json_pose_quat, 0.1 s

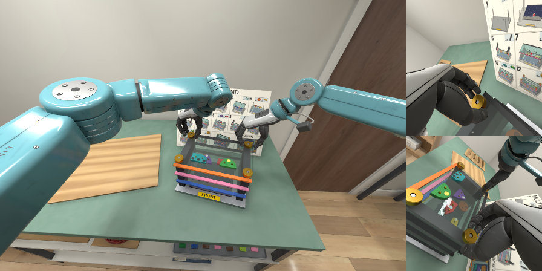R 552 -132 167, -1 0 -100, 28 96 0, 31, tips 15 24 124, 24 70 125, 6 70 125. L 593 83 167, 0 0 -100, -44 -90 0, 31, tips 15 -24 124, 24 -70 125, 6 -70 125. Base. Head 4 39. Camera 172 6 507, 77 6 -63, 7 -100 0
{"right": {"position": [0.552, -0.132, 0.167], "rotation": [0.003, -0.142, -0.990, 0.001], "gripper": 0.031, "thumb": [0.015, 0.024, 0.124], "index": [0.024, 0.070, 0.125], "middle": [0.006, 0.070, 0.125]}, "left": {"position": [0.593, 0.083, 0.167], "rotation": [0.001, -0.975, 0.224, 0.001], "gripper": 0.031, "thumb": [0.015, -0.024, 0.124], "index": [0.024, -0.070, 0.125], "middle": [0.006, -0.070, 0.125]}, "base": [0.000, 0.000, 0.000], "head": [0.072, 0.688]}

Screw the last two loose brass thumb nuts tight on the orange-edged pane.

{"right": {"position": [0.551, -0.131, 0.167], "rotation": [-0.001, 0.032, -0.999, 0.001], "thumb": [0.015, 0.023, 0.124]}, "left": {"position": [0.593, 0.083, 0.168], "rotation": [0.000, -0.998, 0.055, 0.001]}, "head": [0.073, 0.688]}
